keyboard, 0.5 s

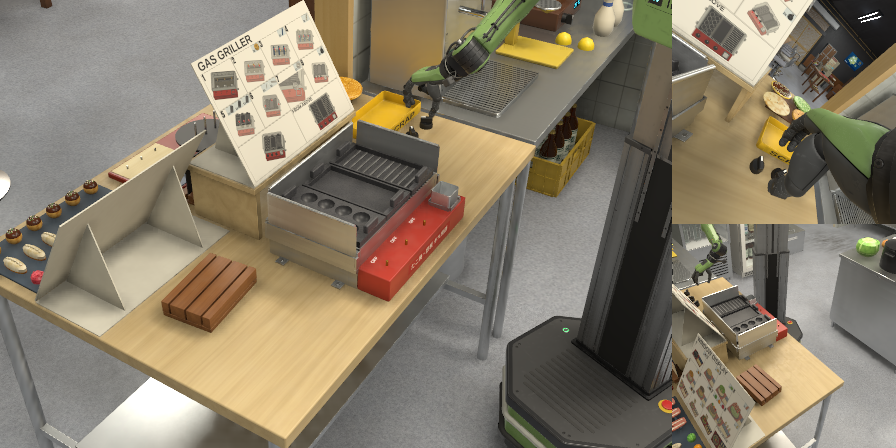R 220 1032 1882, -5 99 12, -77 -12 63, 52, tips 15 13 124, 24 80 125, 6 80 125, -10 40 66. Base. Camera 2008, 0 60 80, 100 0 0

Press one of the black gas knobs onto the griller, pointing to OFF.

> a32 f48 w36 k3 e18 j2
